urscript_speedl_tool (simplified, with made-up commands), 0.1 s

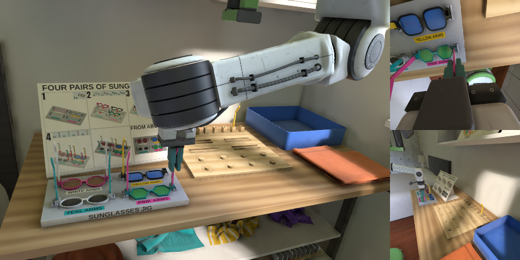R -22 401 709, 1 100 -1, 94 0 35, 8. Base. Camera 508, 3 37 93, 100 -9 0

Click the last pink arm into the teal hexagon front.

speedl(in_tool([0.000, 0.000, 0.000, 0.00, 0.00, 0.00]), a=5)
rq_move(187)
set_base([0.000, 0.000, 0.00])
